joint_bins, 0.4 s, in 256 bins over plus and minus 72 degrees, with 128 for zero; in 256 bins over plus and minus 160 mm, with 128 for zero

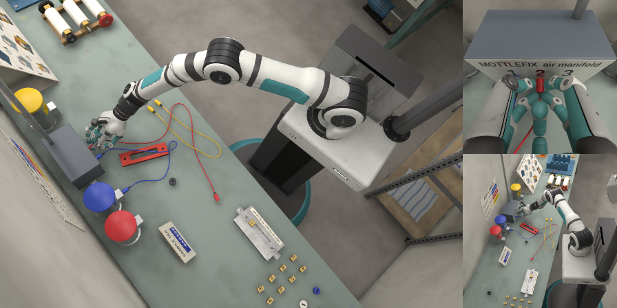R joints 63 77 69 92 36 12, 529 -582 51, 74 -15 -66, -63 -48 -61, 21, tips 0 -25 147, 23 -7 146, 6 7 145, 12 -17 93, -9 -3 146. Torso joints 872. Base. Camera 711 -64 1323, -35 -9 -93, -62 77 16

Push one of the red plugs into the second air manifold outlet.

128 128 128 128 128 128 44 128 128 128 128 128 128 139 139 133 128 128 128 115 120 133 128 128 128 128
